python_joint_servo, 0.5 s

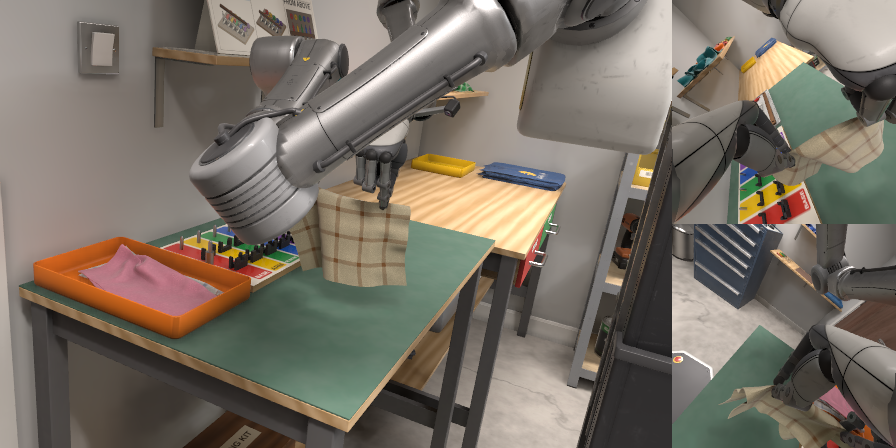R joints 96 33 -129 135 -2 -28 86, 326 40 202, 0 -1 -100, -1 100 -1, 0, tips 15 31 134, 20 42 131, 7 49 68, -11 47 60. L joints 36 35 -46 127 65 -77 -13, 468 21 202, 0 0 -100, 1 100 0, 0, tips 17 -40 135, 18 -54 135, 7 -48 68, -11 -46 60. Torso joints 858. Base. Camera 11 885 434, 40 -87 -29, -89 -45 11
right.servo_j([1.677, 0.582, -2.249, 2.362, -0.033, -0.497, 1.503])
right.gripper.move(0.000)
right.move_thumb(0.015, 0.031, 0.134)
right.move_index(0.020, 0.042, 0.131)
right.move_middle(0.007, 0.049, 0.068)
right.move_ring(-0.011, 0.047, 0.060)
left.servo_j([0.629, 0.609, -0.809, 2.217, 1.128, -1.348, -0.227])
left.gripper.move(0.000)
left.move_thumb(0.017, -0.040, 0.135)
left.move_index(0.018, -0.054, 0.135)
left.move_middle(0.007, -0.048, 0.068)
left.move_ring(-0.011, -0.046, 0.060)
torso.move(0.858)
base.move(0.000, 0.000, 0.000)

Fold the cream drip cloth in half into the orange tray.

right.servo_j([1.769, 0.443, -2.166, 2.163, 0.110, -0.365, 1.551])
right.move_thumb(0.018, 0.060, 0.123)
right.move_index(0.024, 0.026, 0.121)
right.move_middle(0.007, 0.048, 0.068)
left.servo_j([0.640, 0.747, -0.691, 2.125, 1.330, -1.328, -0.412])
left.move_thumb(0.021, -0.071, 0.122)
left.move_index(0.024, -0.025, 0.119)
left.move_ring(-0.011, -0.045, 0.061)
